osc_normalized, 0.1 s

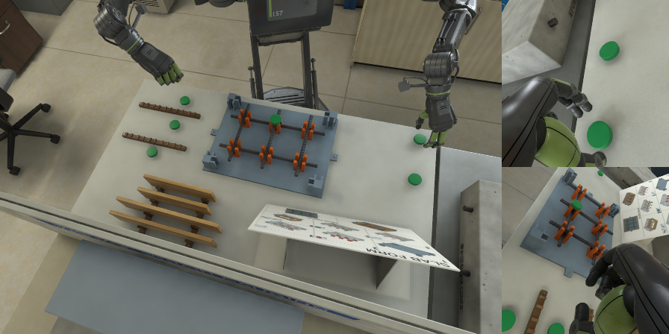R 297 -412 193, 0 0 -100, 51 86 0, 12, tips 17 28 106, 17 67 108, 7 43 74, -10 40 66, -21 39 60. L 514 366 39, 0 1 -100, -99 -15 0, 54, tips 15 -12 124, 24 -81 126, 6 -81 125, -10 -40 66, -21 -39 59. Base. Camera 995 -144 916, -45 -5 -89, 8 99 -9

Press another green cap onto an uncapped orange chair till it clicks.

[0.000, 0.000, 0.000, 0.000, 0.000, 0.000, 0.75, 0.000, 0.000, 0.000, 0.000, 0.000, 0.000, 0.000, 0.000, 0.000, 0.000, 0.000, 0.000, 0.000, 0.000, 0.000, 0.002, 0.000, -0.033, 0.000, 0.000, 0.000, 0.08, 0.000, 0.000, 0.000, 0.000, 0.009, 0.002, 0.000, 0.008, 0.002, -0.006, 0.000, -0.001, 0.000, 0.000, 0.000, 0.000, 0.000, 0.000]
